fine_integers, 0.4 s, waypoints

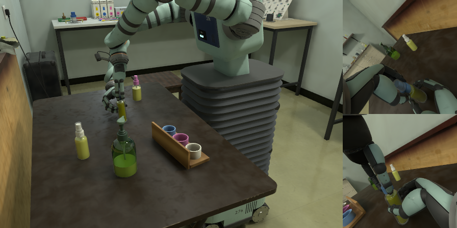R 533 100 798, -35 87 -35, 93 36 -4, 25, tips 17 19 105, 18 56 106, 5 57 106. L 529 107 846, -1 1 -100, -16 -99 0, 20, tips 12 -19 104, 21 -53 106, 5 -50 105. Base. Camera 716 1052 1235, -34 -83 -44, -92 38 -1
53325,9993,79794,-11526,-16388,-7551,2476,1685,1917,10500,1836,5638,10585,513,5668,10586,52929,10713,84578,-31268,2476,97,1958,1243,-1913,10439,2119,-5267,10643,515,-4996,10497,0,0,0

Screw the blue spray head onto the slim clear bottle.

53179,10074,79383,-11590,-16395,-7446,976,1931,6532,7928,1648,2428,9013,424,3805,9746,52893,10652,84509,-31373,2358,-2,4075,1240,-1253,10438,2069,-6639,10454,512,-6628,10457,-5,-4,-5
